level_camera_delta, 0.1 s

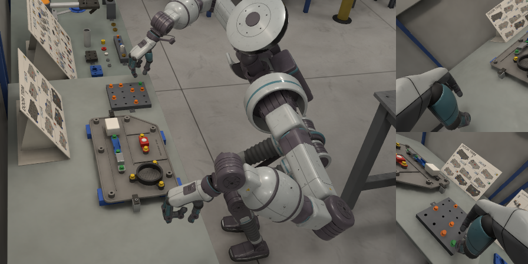R -145 1259 1911, 0 100 0, -86 0 -51, 13, tips 21 34 153, 23 82 155, 9 54 93. L 61 1153 971, -1 100 1, 99 1 12, 29, tips 22 -24 153, 22 -93 155, 9 -54 92. Base. Camera 1348, 6 64 77, 100 -10 0

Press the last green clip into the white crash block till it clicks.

R500522504500500500501t500500500i500500500m500500500 L500500500500500500500t500500500i500500499m500500500 B500500500
